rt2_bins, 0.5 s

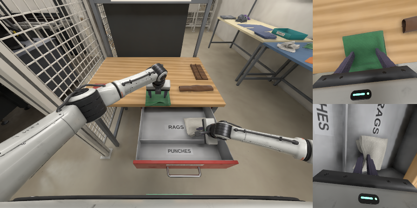R 467 -280 739, 44 0 -90, 90 0 44, 13. L 656 -9 879, 38 1 -93, 0 -100 -1, 84. Base. Head 0 49. Camera 148 0 1373, 66 0 -75, 0 -100 0

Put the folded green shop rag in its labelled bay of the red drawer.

0 127 128 130 128 129 128 214 128 128 128 128 128 128 88 128 128 128 128 128
